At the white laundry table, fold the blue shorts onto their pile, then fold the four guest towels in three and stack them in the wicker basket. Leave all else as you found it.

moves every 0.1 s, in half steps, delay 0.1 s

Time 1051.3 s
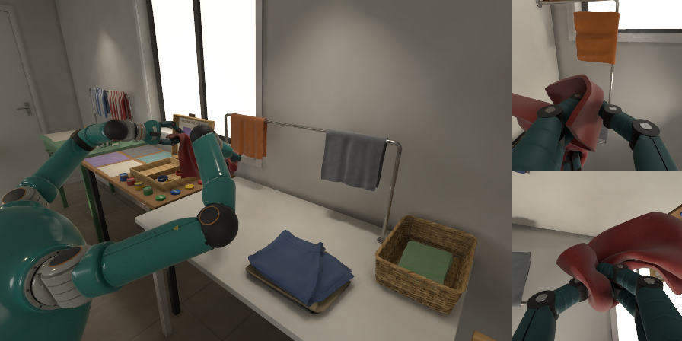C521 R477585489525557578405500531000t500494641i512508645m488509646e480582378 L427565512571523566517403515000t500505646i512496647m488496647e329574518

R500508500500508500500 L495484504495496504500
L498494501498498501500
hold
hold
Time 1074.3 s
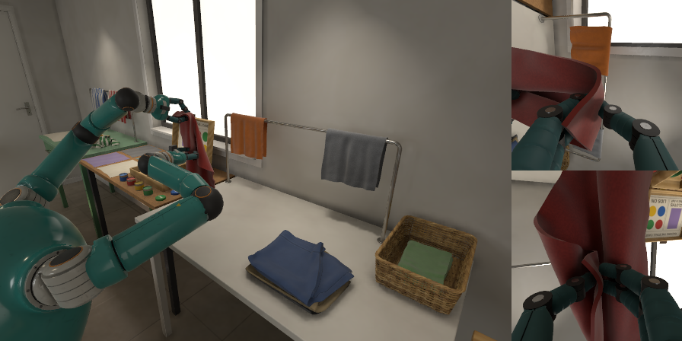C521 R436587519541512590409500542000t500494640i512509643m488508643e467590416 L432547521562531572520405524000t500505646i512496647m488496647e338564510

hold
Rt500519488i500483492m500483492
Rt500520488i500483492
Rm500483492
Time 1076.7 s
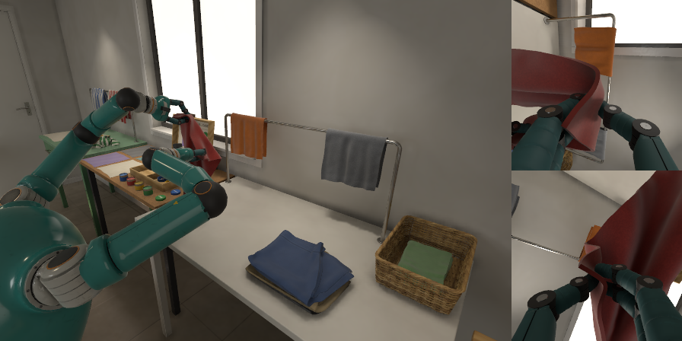C521 R448585507548522585417544535000t500495641i512506644m488506644e472580403 L432549520561534572522406526000t500505646i512496647m488496647e339564509

R524486476479498479500 L499508498498500501500
R526482475479498479500 L500510500498500501500
R524480476476498478500t500522486m500481490 L500510500497500503500
R524478476476498478500 L499512498
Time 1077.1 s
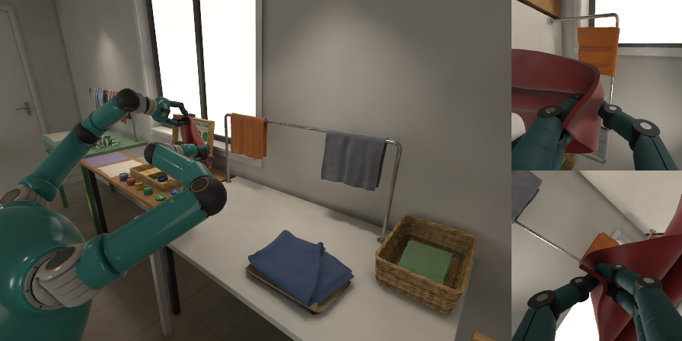C521 R453582502550527582426562526000t500495641i512505644m488506644e472575397 L432551520560536571524407527000t500505646i512496647m488496647e339564510

R521476479479496479500 L499510498498500501500
R520474480479496479500 L500510500497500503500
R517476483478496477500 L500512500
R515476484477496480500 L500512500498500501500
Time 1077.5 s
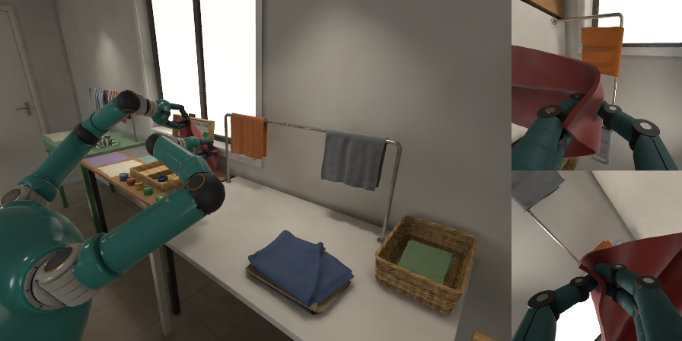C521 R458577497553532579437577512000t500496641i512505644m488506644e472570392 L432554520560539570525408529000t500505646i512496647m488496647e339565510

R512478487479496481500 L498512501498500501500
R511476488480494483500 L499512498497500503500
R509476489480494483500 L499510498
R508476491480494483500e488478492 L500510500498500501500
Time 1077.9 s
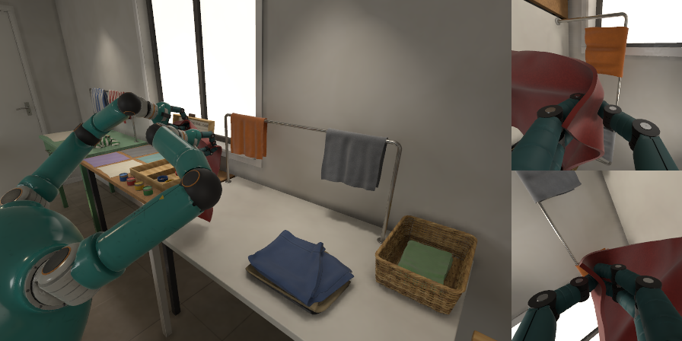C521 R461572494555537575449586496000t500496641i512505644m488506644e470566389 L432556520559540570526409531000t500505646i512496647m488496647e339566511

R508480491481496484500 L500512500498500501500
R506478492483496486500 L499512498497500503500
R505480493483496486500 L500510500
R505480496484496487500 L500508500
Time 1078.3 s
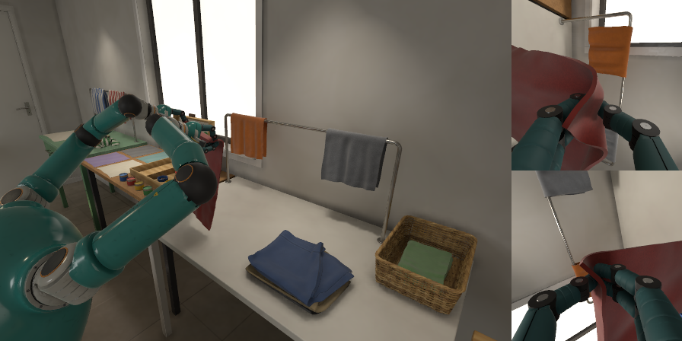C521 R463567492557540572460590481000t500496641i512505643m488506644e468562388 L432559520559542569528409532000t500505646i512496647m488496647e339567511

R505482496485496489500 L498508501498500501500
R502484496488496489500 L498508501
R502486496489496491500 L500508500
R502492499
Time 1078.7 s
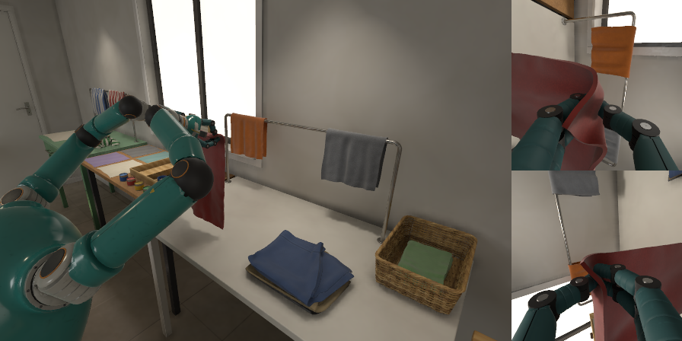C521 R464563491558543569469590470000t500496641i512504643m488506644e466560388 L432561520559543568528410533000t500505646i512496647m488496647e339567512

hold
hold
hold
hold
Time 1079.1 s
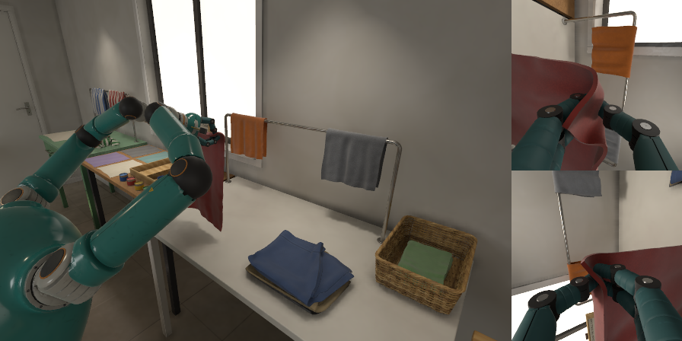C521 R464562491558544568471590467000t500496641i512504643m488506644e466559389 L432561520559543568528410533000t500505646i512496647m488496647e339568512

hold
hold
hold
hold
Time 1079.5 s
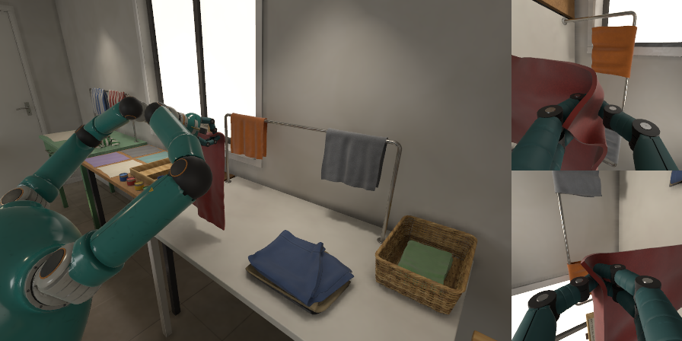C521 R464562491558544569471590467000t500496641i512504643m488506644e466559389 L432561520559543568528410533000t500505646i512496647m488496647e339568512

R502498499499500498500
hold
R500500500
hold
